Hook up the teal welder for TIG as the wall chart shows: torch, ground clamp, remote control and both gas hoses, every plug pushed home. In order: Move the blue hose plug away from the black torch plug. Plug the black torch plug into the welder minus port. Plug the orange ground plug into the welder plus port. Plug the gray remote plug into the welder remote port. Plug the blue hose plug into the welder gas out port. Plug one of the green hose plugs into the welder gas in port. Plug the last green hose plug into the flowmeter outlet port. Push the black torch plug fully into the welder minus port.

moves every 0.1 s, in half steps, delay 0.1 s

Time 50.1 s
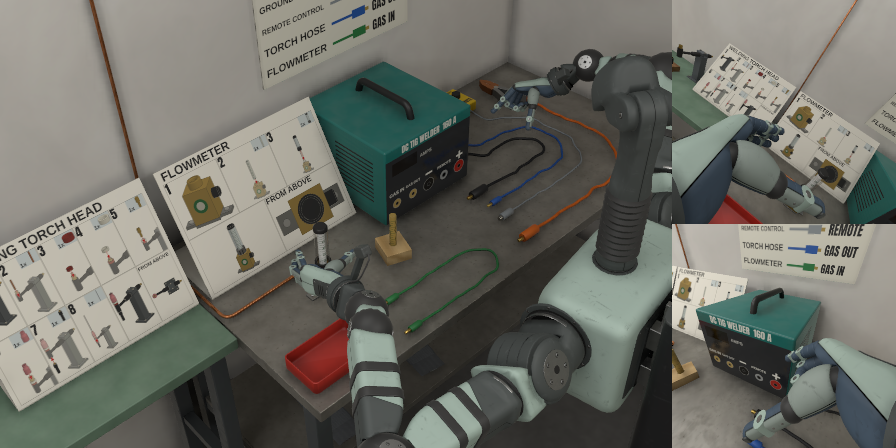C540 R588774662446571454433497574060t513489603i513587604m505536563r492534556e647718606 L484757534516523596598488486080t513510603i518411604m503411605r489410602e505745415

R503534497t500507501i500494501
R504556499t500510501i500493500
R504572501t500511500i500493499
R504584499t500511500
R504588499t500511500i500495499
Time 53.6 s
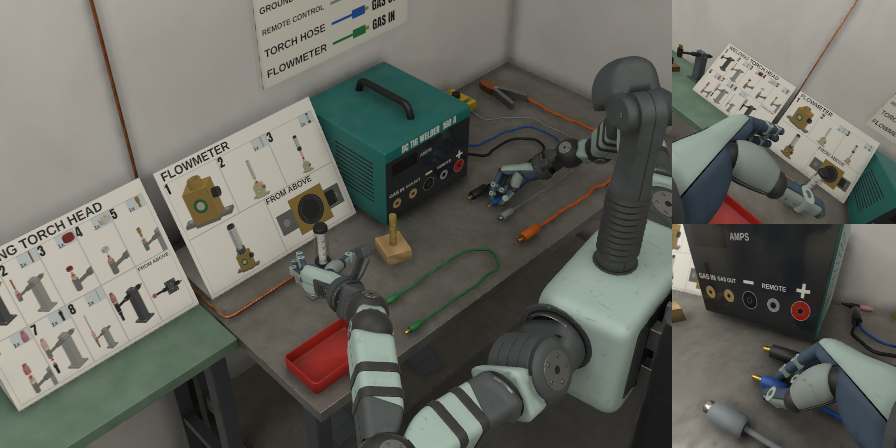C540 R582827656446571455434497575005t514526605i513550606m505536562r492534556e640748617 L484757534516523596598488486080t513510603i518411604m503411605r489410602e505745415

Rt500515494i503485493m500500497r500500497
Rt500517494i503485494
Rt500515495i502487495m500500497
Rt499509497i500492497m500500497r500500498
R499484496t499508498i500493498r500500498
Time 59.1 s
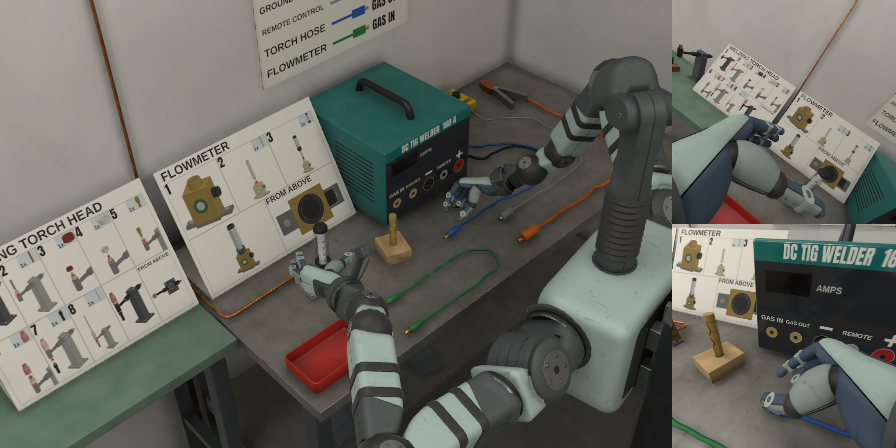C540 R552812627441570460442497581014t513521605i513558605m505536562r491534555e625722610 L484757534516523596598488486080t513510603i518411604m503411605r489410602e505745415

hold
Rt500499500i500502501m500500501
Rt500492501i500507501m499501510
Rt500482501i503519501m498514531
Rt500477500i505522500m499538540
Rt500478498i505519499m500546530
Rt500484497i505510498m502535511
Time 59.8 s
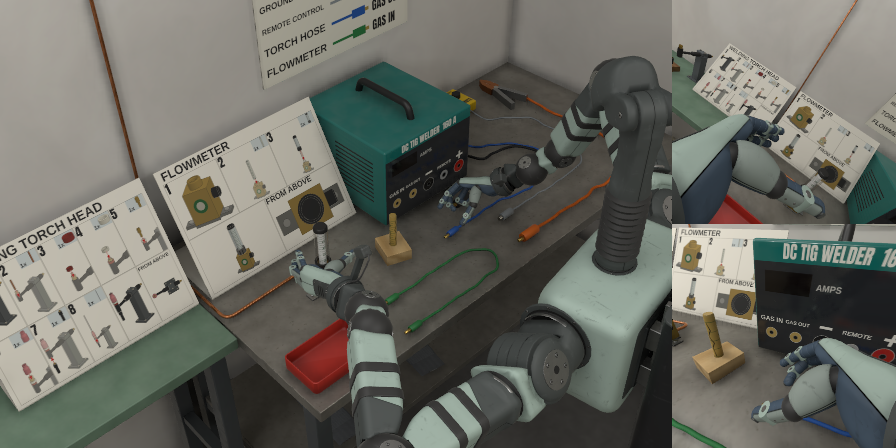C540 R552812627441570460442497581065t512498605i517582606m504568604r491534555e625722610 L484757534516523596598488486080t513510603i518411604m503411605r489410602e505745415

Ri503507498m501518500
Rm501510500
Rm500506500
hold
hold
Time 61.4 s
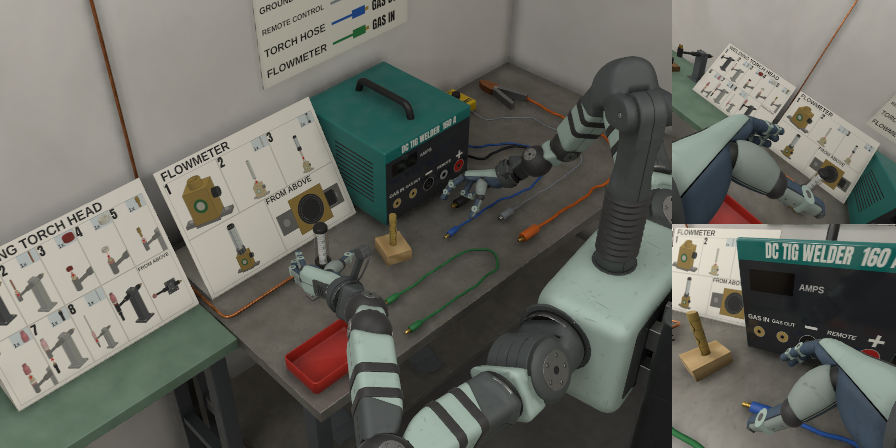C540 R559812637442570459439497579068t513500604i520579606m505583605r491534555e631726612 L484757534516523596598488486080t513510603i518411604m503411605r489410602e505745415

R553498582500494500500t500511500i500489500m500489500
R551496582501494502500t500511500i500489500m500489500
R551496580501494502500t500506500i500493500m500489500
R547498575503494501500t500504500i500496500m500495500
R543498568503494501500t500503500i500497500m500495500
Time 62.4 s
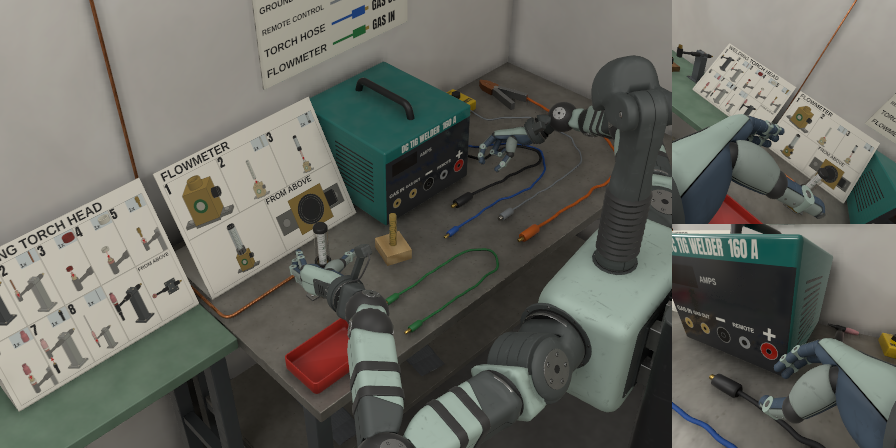C540 R580812672446570454432495573032t513517604i520561605m505563605r492534555e640753617 L484757534516524596598488486080t513510603i518411604m503411605r489410602e505745415

R501498496t500501500i500499500m501500500r499500500
R498500494t500499500i500502500m500500501
R480508483502504499500m500501501r500500501
R463516468502506499500
R450520455500508500500
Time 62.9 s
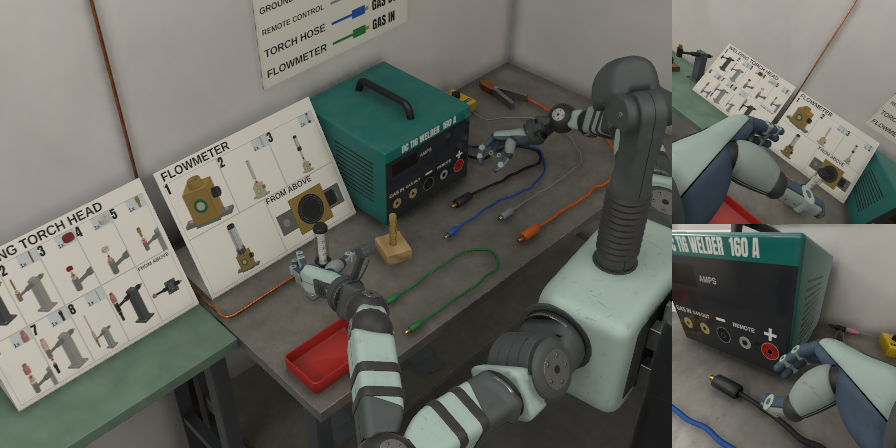C540 R577813669445571456433495574030t513518604i520561605m505562605r492534555e638748617 L484756534516524596598488486080t513510603i518411604m503411605r489410602e505745415

R447526452500508500500
R449530453502508499500
R456532459502506499500
R473534473
R490534488
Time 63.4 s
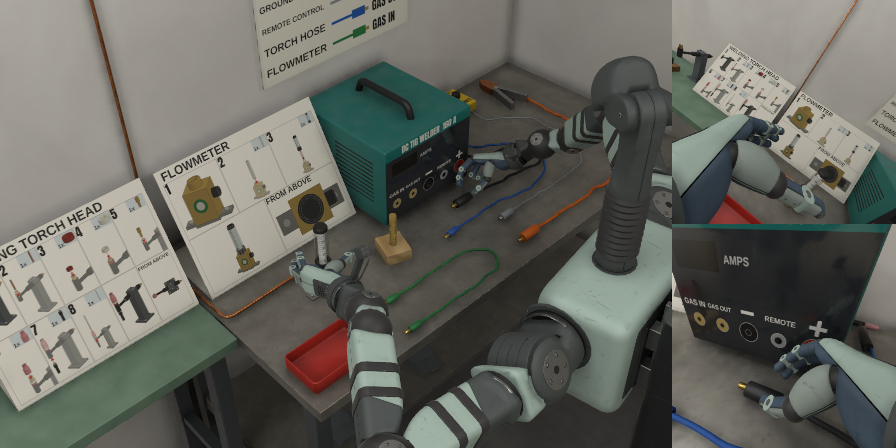C540 R563822658442571460438495578031t513518604i520561605m505562605r492534555e630744617 L484757534516523596598488486080t513510603i518411604m503411605r489410602e505745415

R497526497
R501518497
R501508497
hold
hold
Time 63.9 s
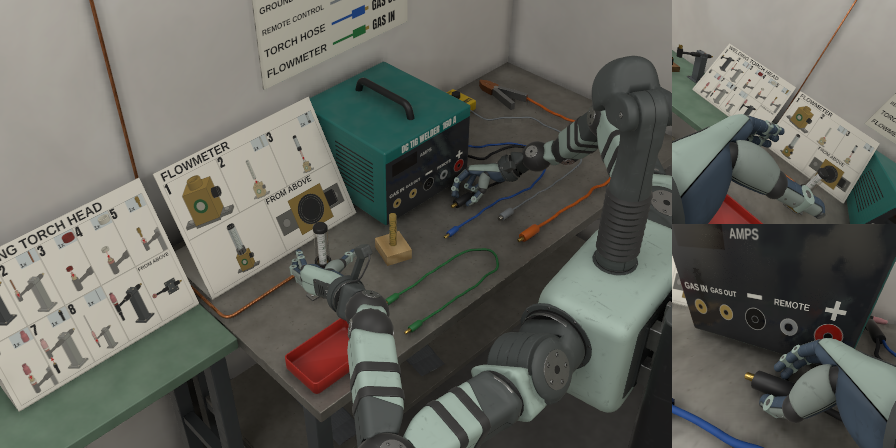C540 R562826658442571460438494578031t513518604i520561605m506561605r492534555e629748617 L484756534516523596598488486080t513510603i518411604m503411605r489410602e505745415

hold
R505502494t500501500i500499500m499499501
R506498494t500504500i500496500m499496501
hold
R503500495498500501500t500504500i500496500m500494499
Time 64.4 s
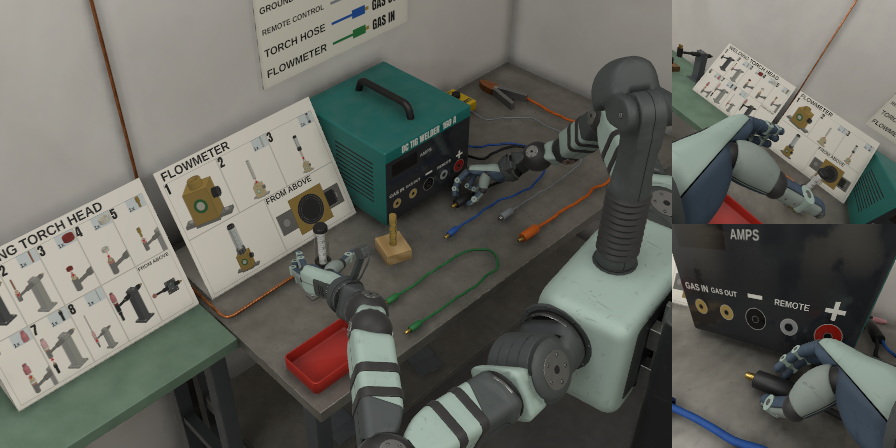C540 R563826657442571460438494578027t513520604i520559605m505560606r492534555e629747617 L484757534516524596598488486080t513510603i518411604m503411605r489410602e505745415

Rt500503500i500496500m500494499
Rt500503500i500496500m500494499
Rt500503500i500496500m500495500
Rt500498500i500501500m500498500
Rt500508498i499497499m500497499r500500499
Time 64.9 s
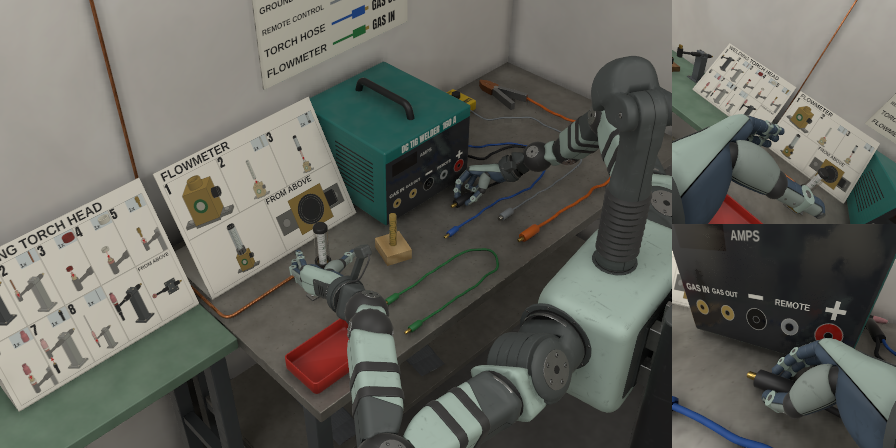C540 R563826657442571460438494579019t513523604i520554605m506555605r492534555e629747617 L484757534516523596598488486080t513510603i518411604m503411605r489410602e505745415

Rt501518494i499492497m499493496r500500497
Rt502524491i498488496m499489495
Rt502518494i499490497m499490496
Rt502515495r500500498
R501496497t502518494i499490497r500500498
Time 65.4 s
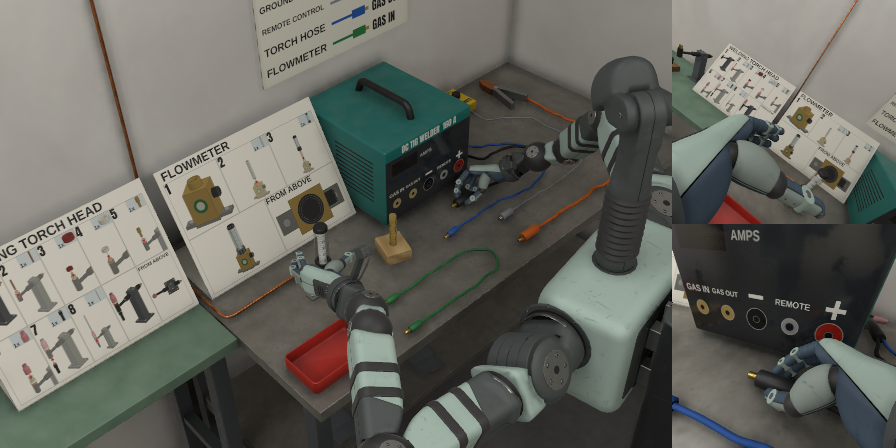C540 R563826657442571460438494579016t513526604i520554605m505554605r492534553e629747617 L484757534516523596598488486080t513510603i518411604m503411605r489410602e505745415

R498476494500502500500t503521492i498489496m499489495r500500498
R492454488500506500500t502519493i498490497m500490496r500500498
R490454482498516501500t502516495i499492498m500492497r500500498
R493468477494526500500r500501498
R496476474492532501500t502519493i499490497m499490496r500501498
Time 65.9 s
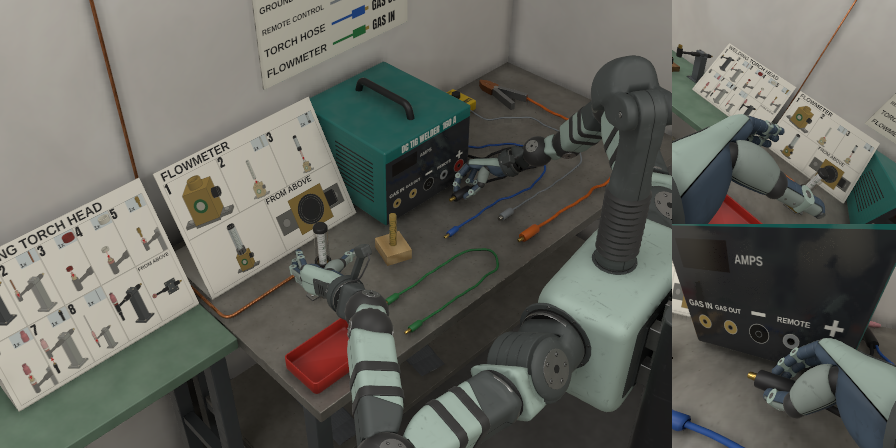C540 R561819654438570464446496584016t513525604i520553605m505554605r492534549e631735615 L484757534516523596598488486080t513510603i518411604m503411605r489410602e505745415

R497480471492534501500t503521492i498489496m499489495
R497484471490536501500t503522492i498488496m500488495r500501499
R497484471490536501500
R495482472492536501500r500501499
R495484472492536502500
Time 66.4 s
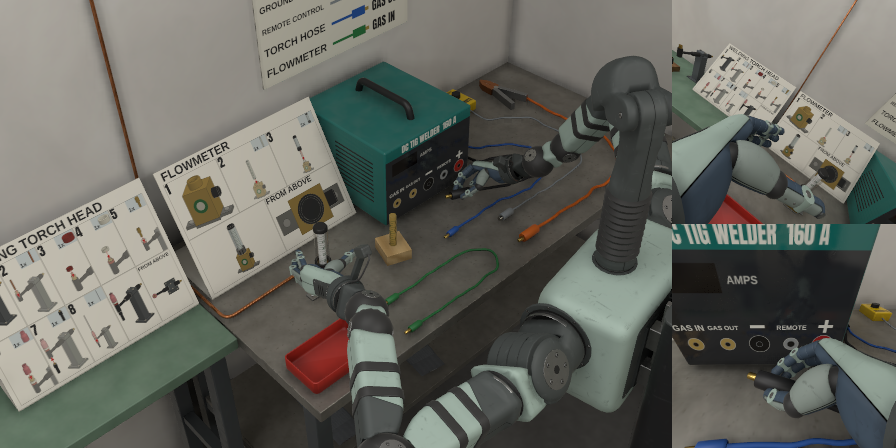C540 R559814647428567480477504597015t513526604i520553605m506554605r492536547e631724611 L484757534516523596598488486080t513510603i518411604m503411605r489410602e505745415

R495488477492536502500
R494490481490536501500
R494494487490536501500
R493498492490536501500
R493502492490536501500
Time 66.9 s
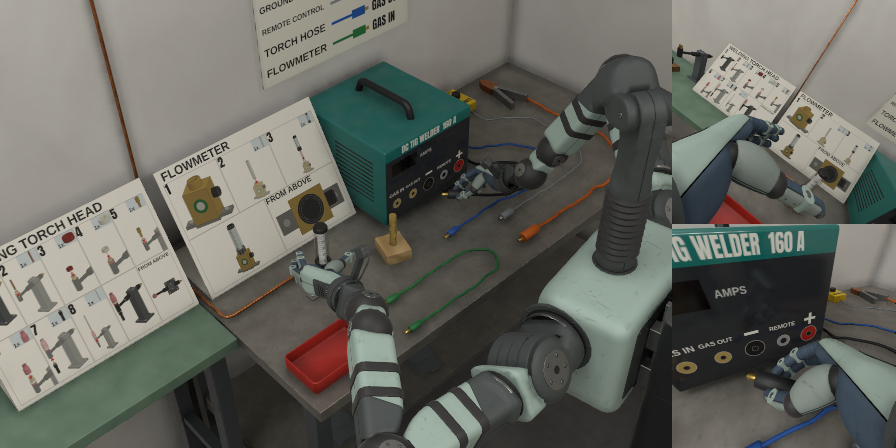C540 R557811643424565500511513599015t512526604i520553605m506554605r492536547e625718608 L484757534516523596598488486080t513510603i518411604m503411605r489410602e505745415

R494502494490536501500
R494502495490538501500
R494502495490538501500
R494502495492538501500
R494502495492538501500
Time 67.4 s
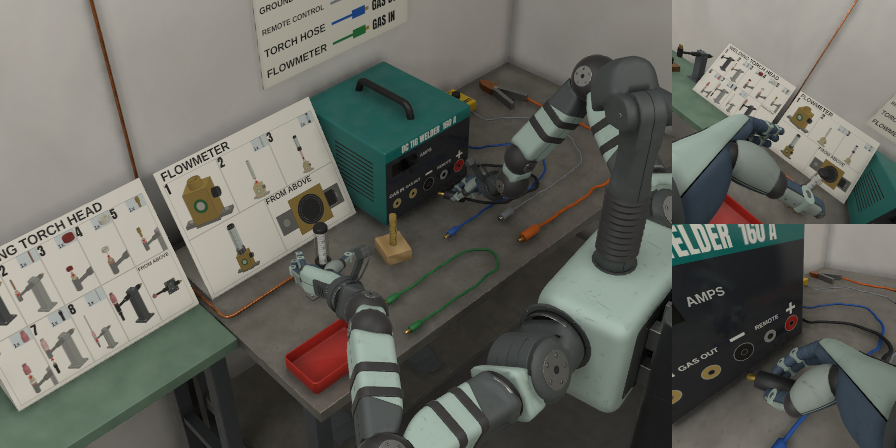C540 R555812642426565520543522587015t512526604i520553605m506554605r492536547e610718605 L484757534516523596598488486080t513510603i518411604m503411605r489410602e505745415

R497504497490538501500
R497506499490536501500
R497506499492534502500
R498506501492530502500
R491504511494520500500
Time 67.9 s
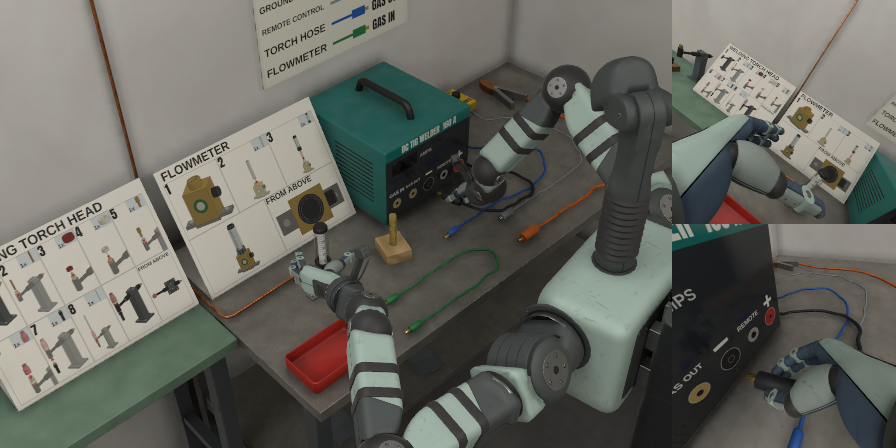C540 R554814643435566538569529566015t512526604i520553605m506554605r492536547e598720601 L484757534516523596598488486080t513510603i518411604m503411605r489410602e505745415

R486500517497510499500
R491498511
Rt505522491
hold
R502498499
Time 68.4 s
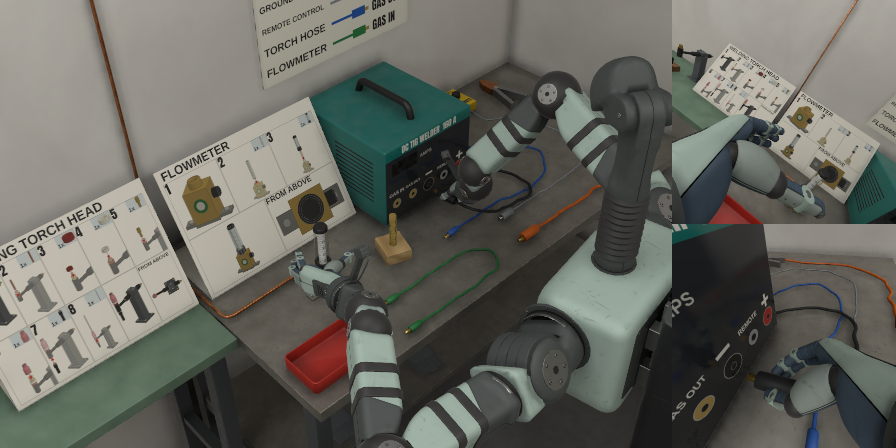C540 R552814646438567541573530561015t513526604i520553605m506554605r492536547e596722601 L484757534516523596598488486080t513510603i518411604m503411605r489410602e505745415

Rt503524491i498487496m499487495
R501498502
R497496509501504502500
R490496516501508502500
R488496516501508502500t503524490i498486495m498485494
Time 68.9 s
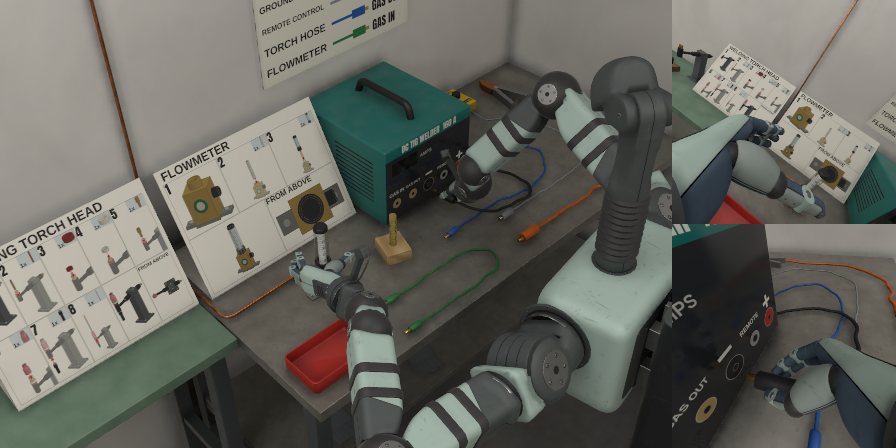C540 R551814647439567542574530560015t512526604i520553605m506554606r492536547e595723600 L484757534516523596598488486080t513510603i518411604m503411605r489410602e505745415

R490494516501506502500
R495498510
R498502507
R501502504
R501500504
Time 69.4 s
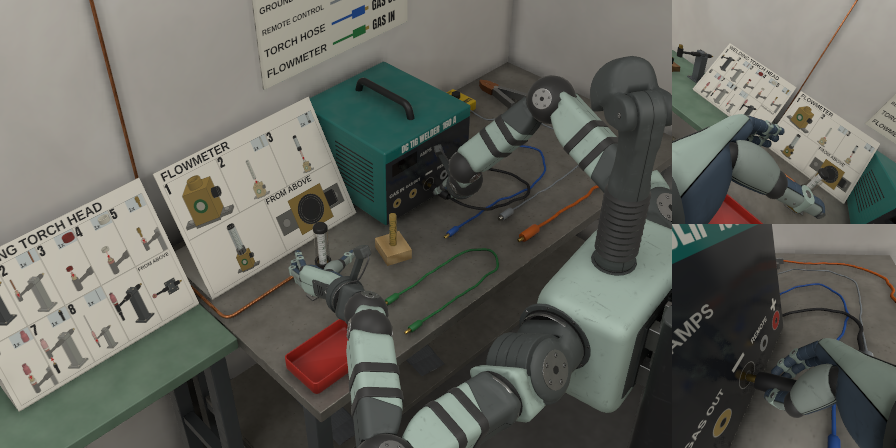C540 R548814651440566545576531557015t511526604i519553605m504554606r492536547e593724600 L484757534516523596598488486080t513510603i518411604m503411605r489410602e505745415

R499498504
R497498505500502500500
R497498503
hold
hold
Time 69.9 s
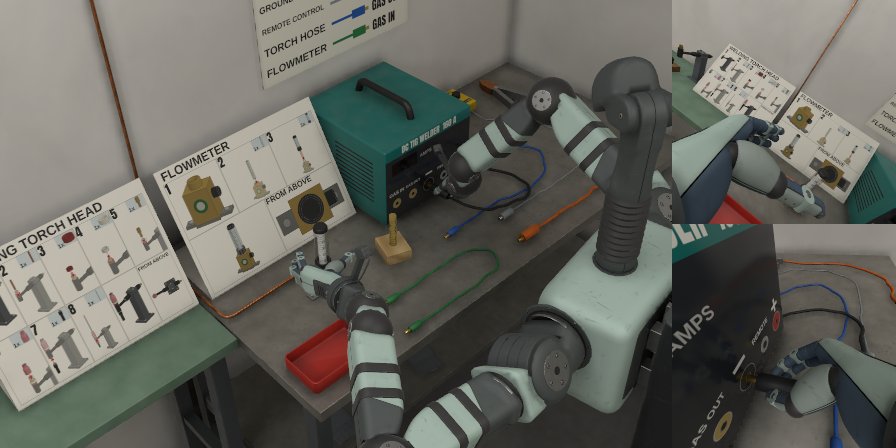C540 R548814651441567545577530556015t510526604i519553605m504554606r492536547e593725600 L484756533516523596598488486080t513510603i518411604m503411605r489410602e505745415

hold
R501498497
R506498494t507524490m500485493
R512498490
R513498488
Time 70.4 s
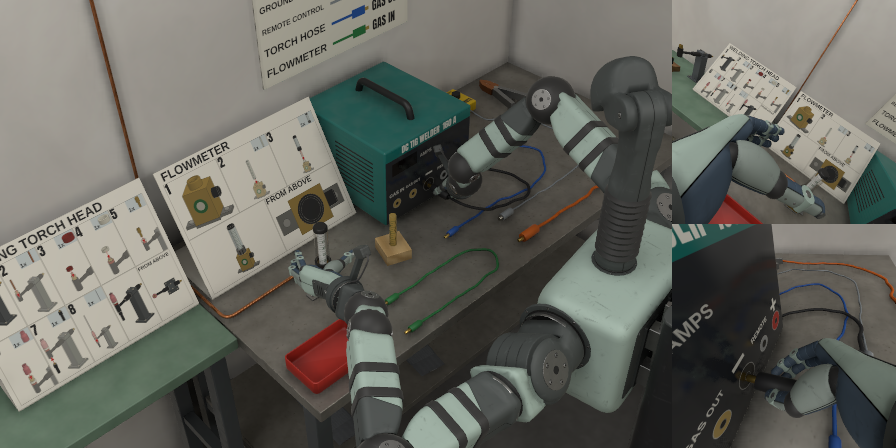C540 R549814650440566545577531556015t512526604i519553605m504554606r492536547e593724600 L484757534516524596598487486080t513510603i518411604m503411605r489410602e505745415

hold
hold
hold
hold
hold
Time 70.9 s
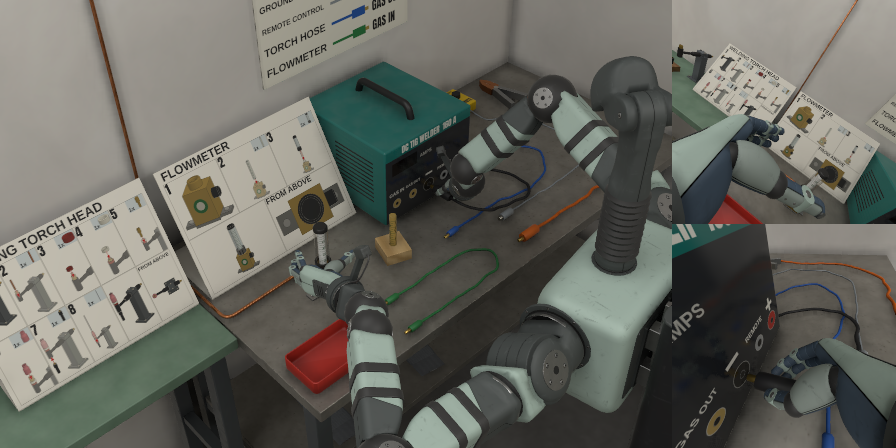C540 R550814649440566545577531556015t512526604i519553605m504554606r492536547e594723600 L484757534516523596598488486080t513510603i518411604m503411605r489410602e505745415

R501496502503500503500
R497496505508500506500
R500500506506500505500
R500502506
R499502504t504524490
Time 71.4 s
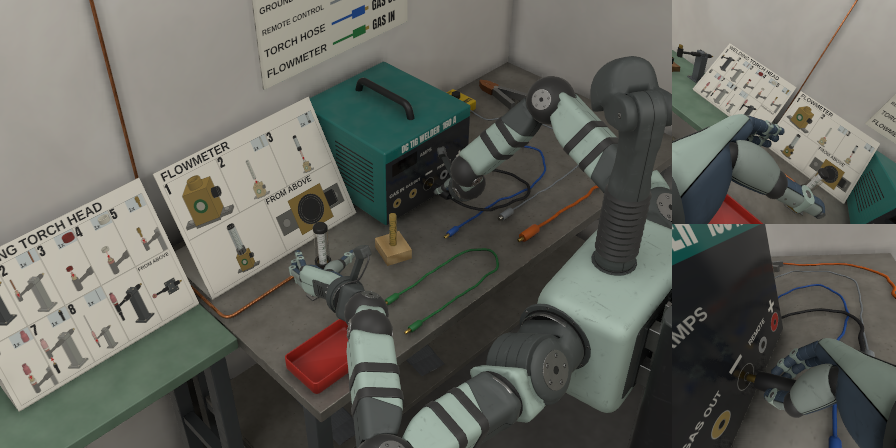C540 R549814651438563547576531558015t512526604i519553605m504554606r492536547e593724600 L484757534516523596598488486080t513510603i518411604m503411605r489410602e505745415

R499500503
R499498503
hold
R500498500
hold
hold
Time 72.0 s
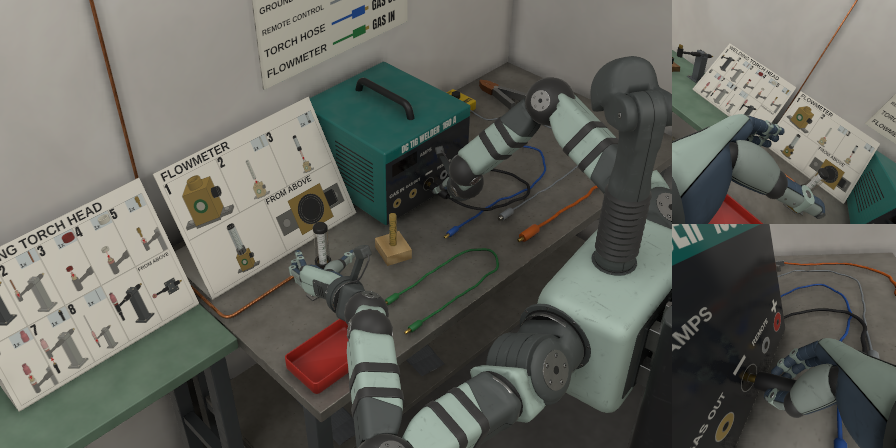C540 R548814651438563547576531558015t512526604i519553605m504554606r492536547e593725600 L484757534516523596598488486080t513510603i518411604m503411605r489410602e505745415

R499498503500504500500
R497498503500506500500
R495498504
R495498504501504502500
R493498504501504502500
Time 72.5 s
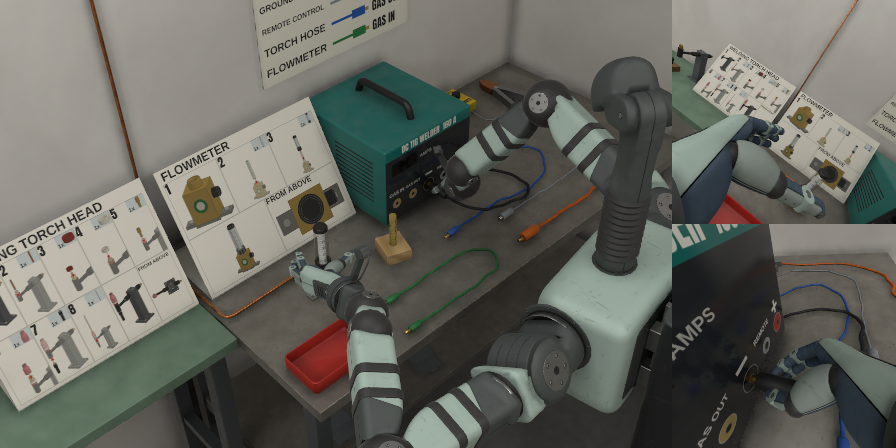C540 R548814652440563549578531555015t511526604i519553605m504554606r492536547e591726600 L484757534516523596598488486080t513510603i518411604m503411605r489410602e505745415

R492498507500504500500
R494498506500504500500
R494498508501504502500
R494498508501504502500
R492496509501504502500
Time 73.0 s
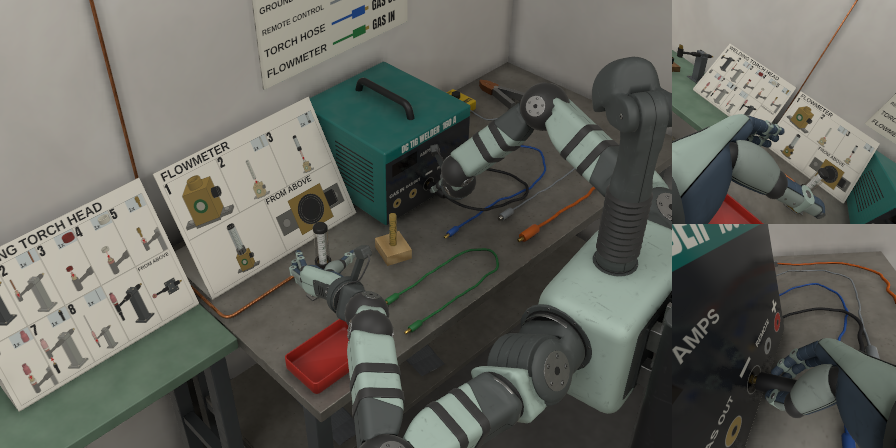C540 R547813652442563551580531552015t510526604i519553605m504554606r492536547e590727599 L484756533516523596598488486080t513510603i518411604m503411605r489410602e505745415

R490496509500504500500
R490498507502504499500
R488498508503504501500
R486500509501504504500
R488500510
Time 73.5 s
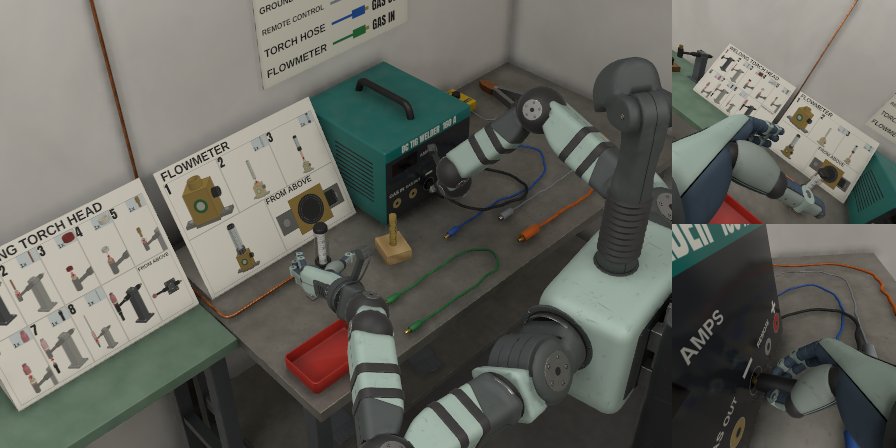C540 R546813653445563554582531548014t509527603i519553605m504555606r492536547e588728598 L484756533516523596598488486080t513510603i518411604m503411605r489410602e505745415

R490500514501502502500
R488498514
R488496514503502501500
R485498513503504501500
R487500511
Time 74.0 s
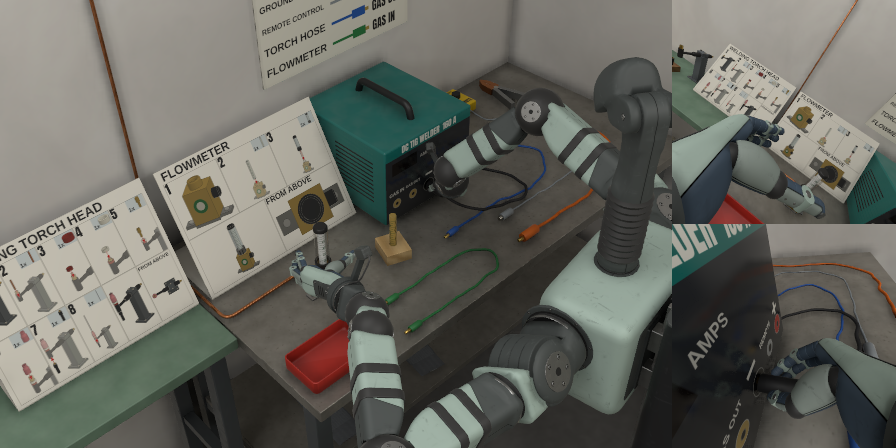C540 R546813654446564555583530546014t508527603i519552605m504555606r492536547e586729598 L484757533516523596598488486080t513510603i518411604m503411605r489410602e505745415

hold
R488500508501500504500
hold
hold
R495500506501494502500
R501500502501490502500
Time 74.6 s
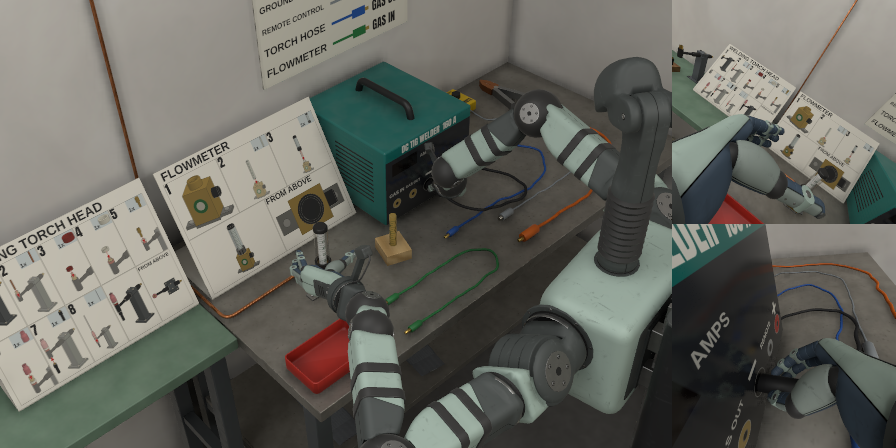C540 R546813654446564555583530546014t508527603i519552605m504555606r492536547e587729598 L484756533516523596598488486080t513510603i518411604m503411605r489410602e505745415

R506502498501488502500
R509500495501488502500
R507500496501492502500
hold
hold
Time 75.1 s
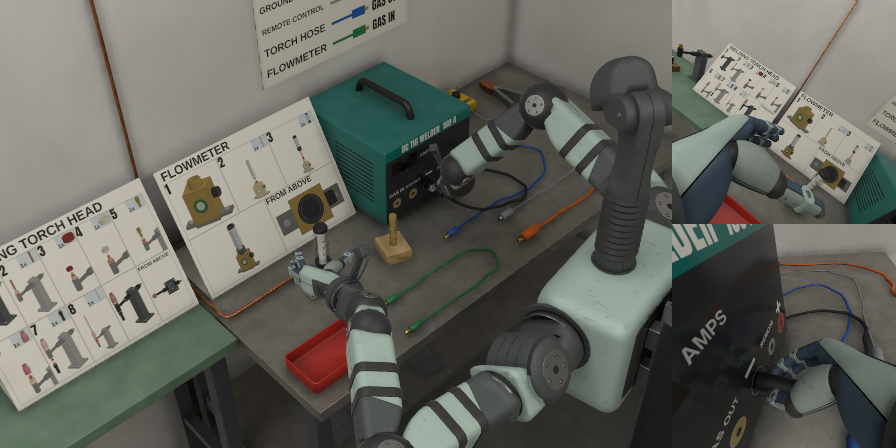C540 R546813653441563550578531554015t511527604i520553605m504554606r492536547e590726599 L484757534516524596598487486080t513510603i518411604m503411605r489410602e505745415

hold
Rt504524490
R504500499t504517494i499492497m500490495r500500502
Rt503502499i500501499m501500498r500498505
R504500499t502492501i500508500m501506499r500499506
Rt502491501i500508500m501506499r500499505
Rt501491501i500507500m501506500r500499506
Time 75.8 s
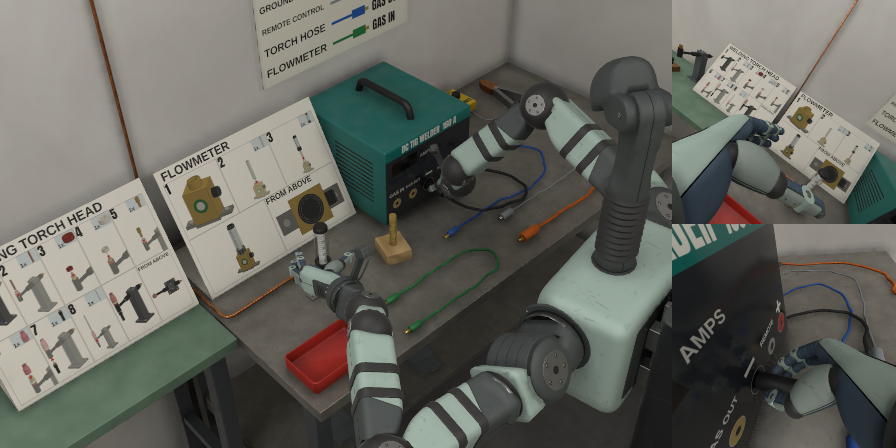C540 R546813653441563550578531554023t512523604i520557605m505558605r492534552e590727599 L484757534516523596598488486080t513510603i518411604m503411605r489410602e505745415

Rt500496500i500502500m500503500r500499505
Rt500499500m500501500r500500504
Rm500499500
R504496499
R510482493
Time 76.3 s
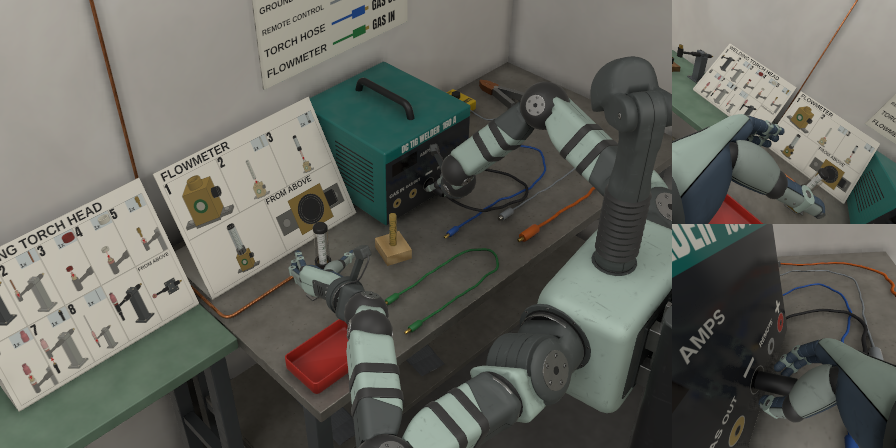C540 R546813653441563550578531554032t513517605i520561605m505561605r492533557e590726599 L484757534516523596598488486080t513510603i518411604m503411605r489410602e505745415

R516466484r499501501
R525452473r500500499
R535450466502498499500r500500498
R544458465504488499500
R551472469506478498500
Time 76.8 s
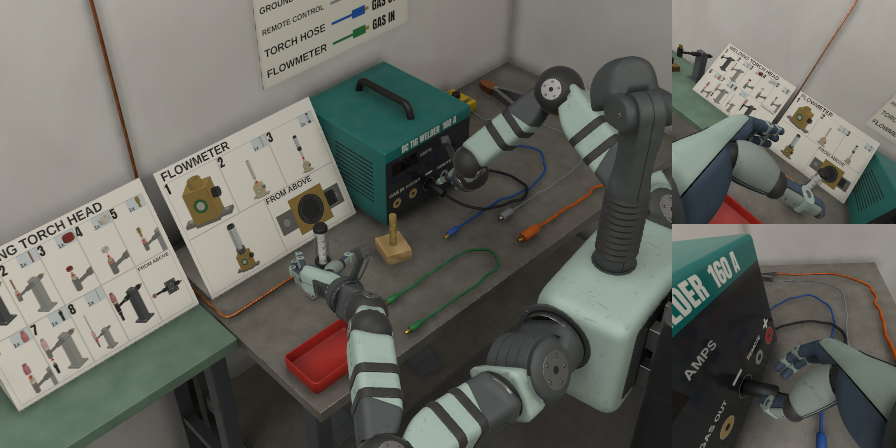C540 R554802645439562549576530558032t513517605i520561605m505561605r492534556e599715598 L484757533516523596598488486080t513510603i518411604m503411605r489410602e505745415

R550490480506472498500
R545502490508466498500
R542508493510464497500
R542508493509466495500
R542506495507466496500
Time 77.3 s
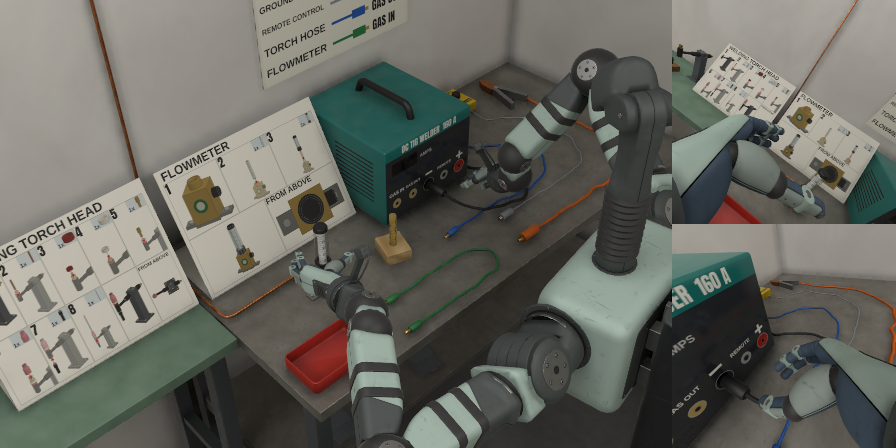C540 R565802641428561532555523580032t513517605i520561605m505561605r492534556e617712603 L484757534516523596598488486080t513510603i518411604m503411605r489410602e505745415

R542506495508466498500
R544508494508466498500
R544508494510464497500
R542508495510464497500
R539506492509464495500
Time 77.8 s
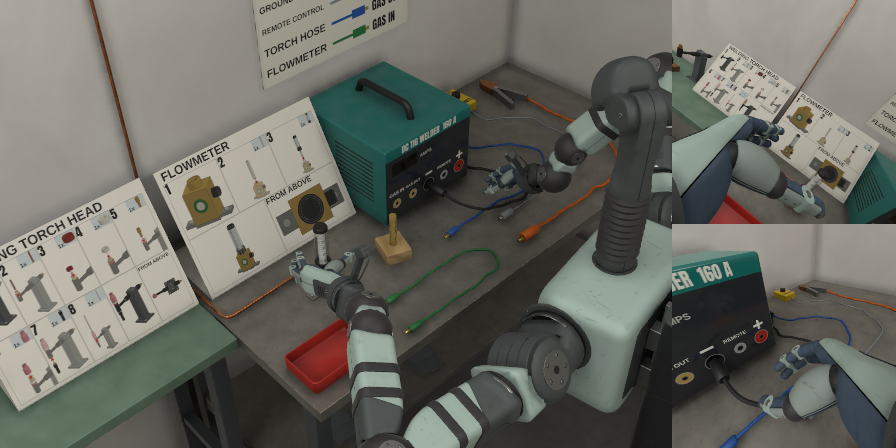C540 R576805638422561512527515595032t513517605i520561605m505561605r492534556e654721606 L484756534516523596598488486080t513510603i518411604m503411605r489410602e505745415

R537506490509462495500e560512479
R537508490510462497500e526492483
R537506490510464497500e508486487
R537506492510464497500e498486492
R539506492510464497500e489488499
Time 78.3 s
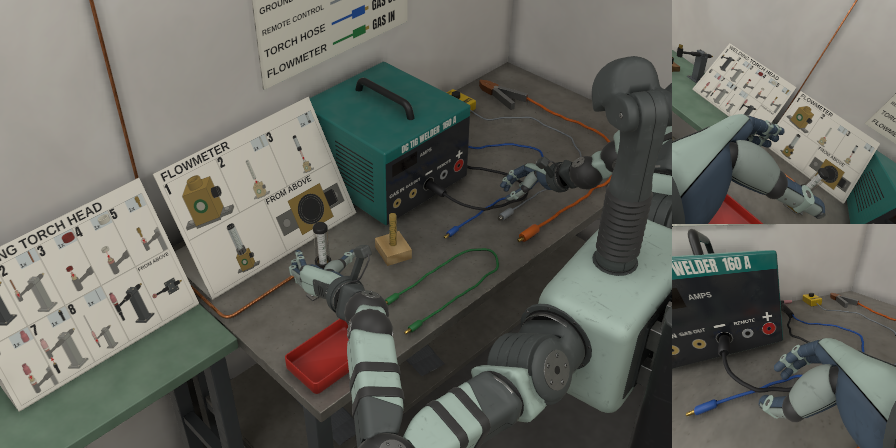C540 R585807635424564490493507600032t513517605i520561605m505561605r492534556e662720601 L484757534516523596598487486080t513510603i518411604m503411605r489410602e505745415

R537506490510464497500e484490503
R536506489508464498500e483496505
R535506491508466498500e482500508
R535506491510464497500e479504513
R534508489508464498500e480508515
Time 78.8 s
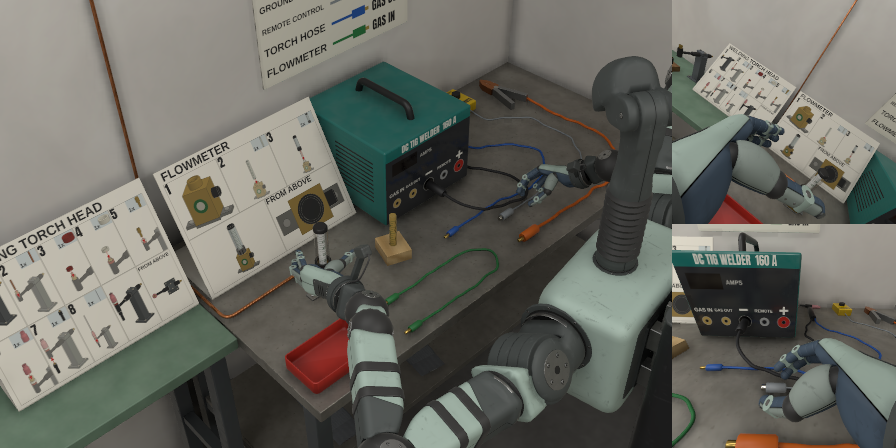C540 R596810632432568471460498592032t513517605i520561605m505561605r492534556e657719603 L484756534516523596598488486080t513510603i518411604m503411605r489410602e505745415

R534508489506468498500e481512514
R531506490506470498500
R523504493506476498500
R517502495504484499500
R511502494502492499500
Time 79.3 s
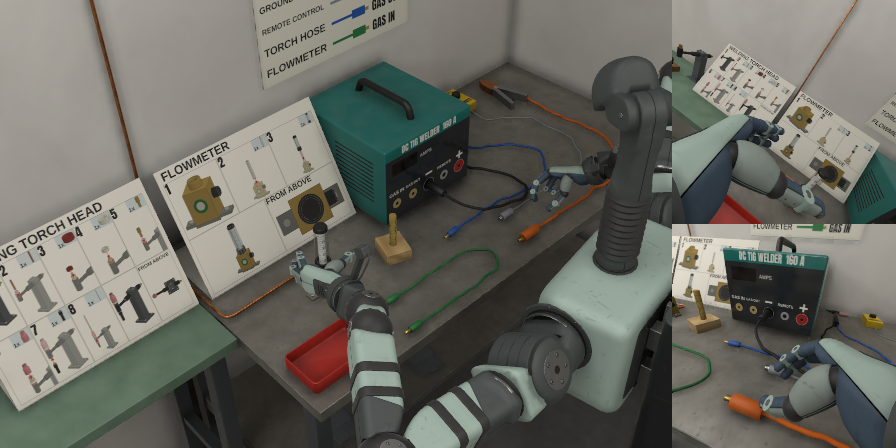C540 R603811630442571459438494579032t513517605i520561605m505561605r492534556e655721605 L484757534516524596598488486080t513510603i518411604m503411605r489410602e505745415

hold
R499498498
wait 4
R499498498
hold
hold
hold
R487516485
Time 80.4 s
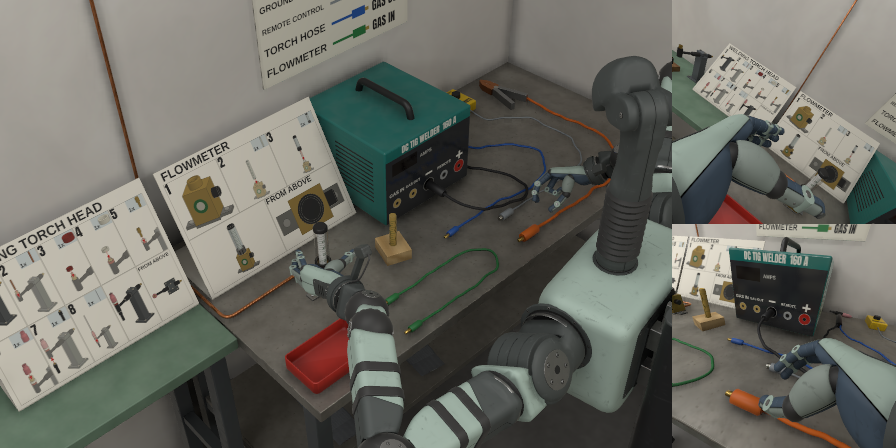C540 R603812630442571459438494578032t513517605i520561605m505561605r492534556e655721605 L484757534516523596598488486080t513510603i518411604m503411605r489410602e505745415

R473534473500498500500
R468544472
R471546474499498498500
R483542480
R494534489500500500500
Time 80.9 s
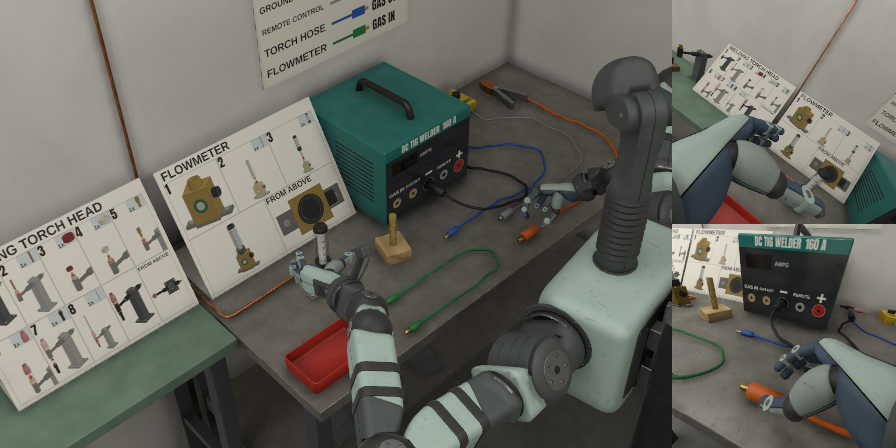C540 R596822624444571458436495577032t513517605i520561605m505561605r492534556e655730609 L484757534516524596598488486080t513510603i518411604m503411605r489410602e505745415

R499524496
R502516499
R502508499
hold
hold
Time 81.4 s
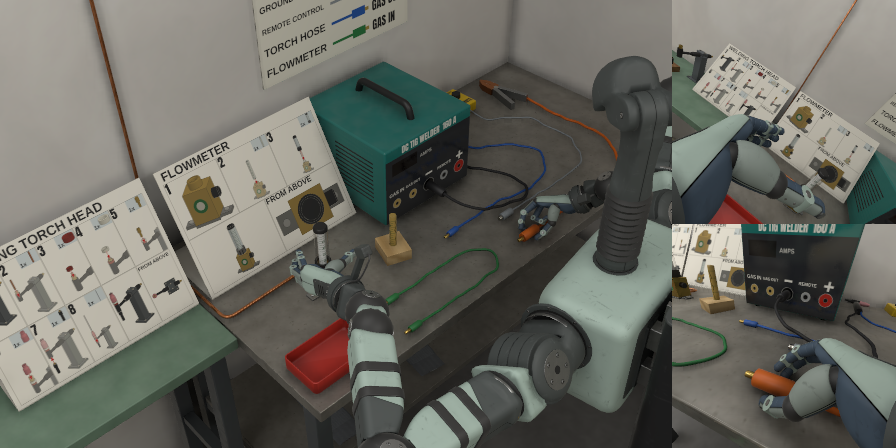C540 R596827623443571458437494577031t513517605i520561605m506561605r492534556e656734610 L484757534516523596598488486080t513510603i518411604m503411605r489410602e505745415

hold
R501500497t500502500i500499500m499499501
R503498497t500505500i500495500m499496501
R503498497t500505500
Rt500505500i500495500m500494500
Rt500505500i500495500m500494499
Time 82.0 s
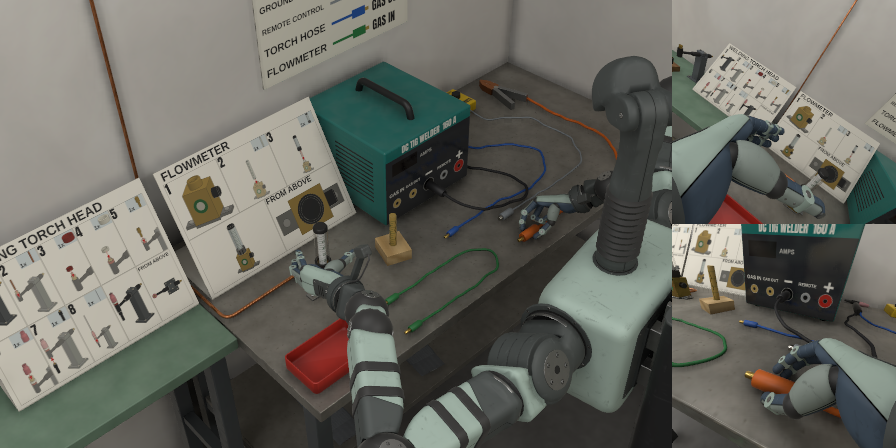C540 R596826623443571458437495577023t513522605i520556605m506558606r492534556e656733610 L484757534516524596598488486080t513510603i518411604m503411605r489410602e505745415

Rt500504500i500495500m500494499
Rt500499500i500499500m500494500
Rt500502500i500499500m500499500
Rt501512497i499495498m499496498r500500499
Rt502522493i498490497m499492496r500500497
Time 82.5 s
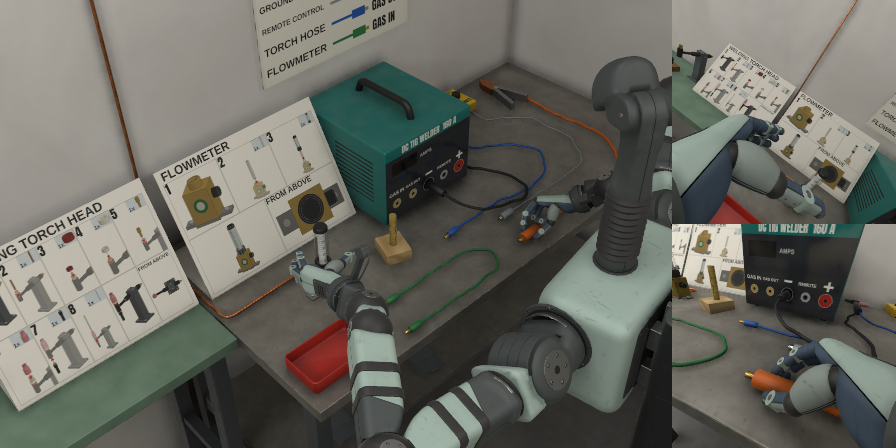C540 R596826623443571458437495577018t513524605i520554605m506555606r492534556e656733610 L484757534516523596598488486080t513510603i518411604m503411605r489410602e505745415

Rt503526489i498487495m499488494
R501496497t503524490r500500498
R502476499i498486495m499487494r500500498
R498454501500502500500t502520492i498488496m499489495r500500498
R494454506496512501500t501517494i498490497m499491496r500500498
